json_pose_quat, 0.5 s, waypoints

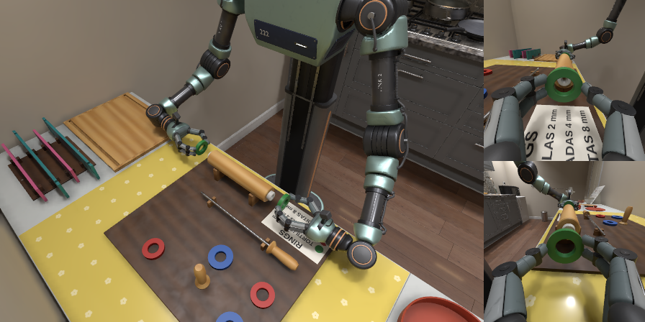R 394 -138 71, -4 99 -11, 99 5 9, 50, tips 0 -33 145, 12 33 146, -12 34 146. L 399 251 80, 0 -100 1, -100 0 0, 50, tips 0 34 146, 12 -33 146, -12 -33 146. Base. Camera 843 485 767, -51 -47 -72, -67 74 -1
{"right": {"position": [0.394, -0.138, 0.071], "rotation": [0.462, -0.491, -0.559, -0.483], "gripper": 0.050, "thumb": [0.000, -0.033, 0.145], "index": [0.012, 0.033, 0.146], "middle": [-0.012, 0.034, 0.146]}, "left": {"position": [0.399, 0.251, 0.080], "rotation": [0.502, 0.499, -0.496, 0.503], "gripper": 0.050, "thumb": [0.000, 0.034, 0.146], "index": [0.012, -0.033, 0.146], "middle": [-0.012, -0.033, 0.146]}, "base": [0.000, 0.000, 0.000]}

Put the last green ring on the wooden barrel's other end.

{"right": {"position": [0.400, -0.124, 0.072], "rotation": [0.497, -0.502, -0.498, -0.503], "gripper": 0.035, "thumb": [0.000, -0.016, 0.141], "index": [0.012, 0.020, 0.144], "middle": [-0.012, 0.018, 0.143]}, "left": {"position": [0.399, 0.252, 0.072], "rotation": [0.504, 0.497, -0.498, 0.501], "gripper": 0.035, "thumb": [0.000, 0.017, 0.142], "index": [0.012, -0.019, 0.144], "middle": [-0.012, -0.019, 0.142]}}
